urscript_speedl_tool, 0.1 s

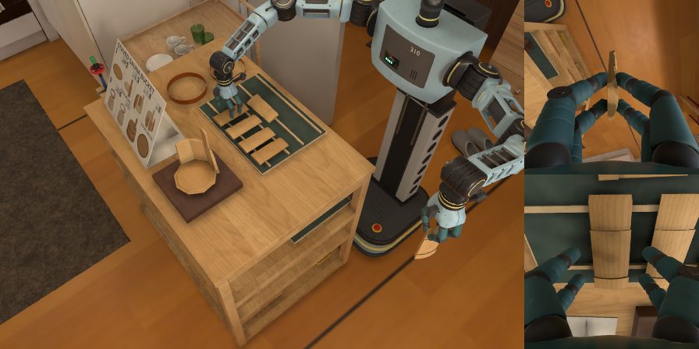R -187 1257 1192, 1 100 0, 61 -1 -79, 68, tips 19 -42 131, 19 42 131, -19 42 131, -19 -42 131. L 382 982 497, 2 100 -4, 29 -4 -96, 4, tips 19 10 131, 19 -9 131, -19 -10 131, -19 11 131. Base. Camera 1328, -4 82 57, 100 5 0

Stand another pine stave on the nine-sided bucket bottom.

speedl(in_tool([0.000, 0.002, 0.076, 0.04, 0.01, 0.00]), a=5) # right
rq_move(98) # right
set_thumb([0.000, 0.000, 0.000]) # right
set_index([0.000, 0.000, 0.000]) # right
set_middle([0.000, 0.000, 0.000]) # right
set_ring([0.000, 0.000, 0.000]) # right
speedl(in_tool([0.000, 0.000, 0.000, 0.00, 0.00, 0.00]), a=5) # left
rq_move(255) # left
set_thumb([0.000, 0.000, 0.000]) # left
set_index([0.000, 0.000, 0.000]) # left
set_middle([0.000, 0.000, 0.000]) # left
set_ring([0.000, 0.000, 0.000]) # left
set_base([0.000, 0.000, 0.00])
